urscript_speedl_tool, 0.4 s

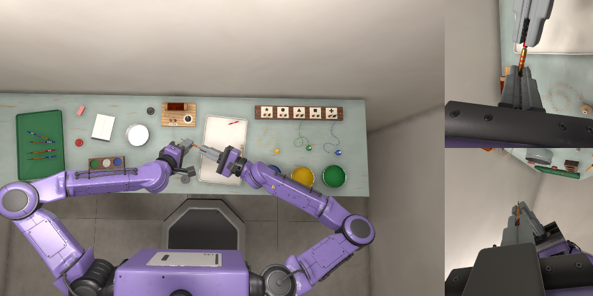R -55 1011 121, -89 17 43, -34 39 -86, 4. L -110 1017 142, 42 70 58, -20 70 -69, 6. Base. Camera 1169, 1 99 13, 100 -1 0

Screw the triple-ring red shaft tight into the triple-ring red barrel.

speedl(in_tool([-0.001, -0.001, 0.001, 0.01, 0.00, 2.23]), a=5) # right
rq_move(254) # right
speedl(in_tool([0.000, 0.000, 0.000, 0.00, 0.00, 0.00]), a=5) # left
rq_move(255) # left
set_base([0.000, 0.000, 0.000])
